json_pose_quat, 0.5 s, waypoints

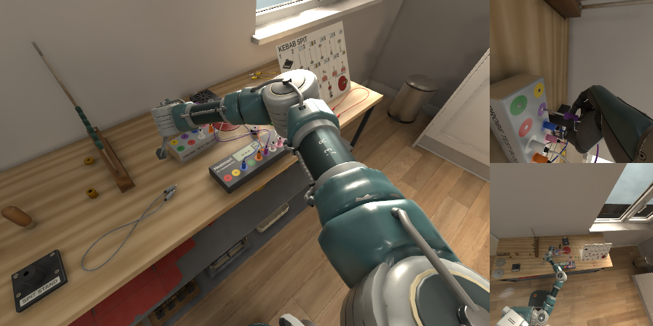R 769 -176 106, 38 -67 -64, 87 49 0, 2, tips 17 34 106, 19 56 108, 6 45 63, -10 43 56, -22 42 51. Base. Camera 122 -42 599, 56 -33 -76, -51 -86 0
{"arm": {"position": [0.769, -0.176, 0.106], "rotation": [0.366, 0.455, 0.783, -0.214], "gripper": 0.002, "thumb": [0.017, 0.034, 0.106], "index": [0.019, 0.056, 0.108], "middle": [0.006, 0.045, 0.063], "ring": [-0.010, 0.043, 0.056], "little": [-0.022, 0.042, 0.051]}, "base": [0.000, 0.000, 0.000]}

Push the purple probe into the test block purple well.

{"arm": {"position": [0.767, -0.176, 0.102], "gripper": 0.000, "thumb": [0.018, 0.041, 0.102], "index": [0.020, 0.049, 0.104], "middle": [0.007, 0.044, 0.063], "ring": [-0.011, 0.044, 0.055], "little": [-0.021, 0.042, 0.050]}}
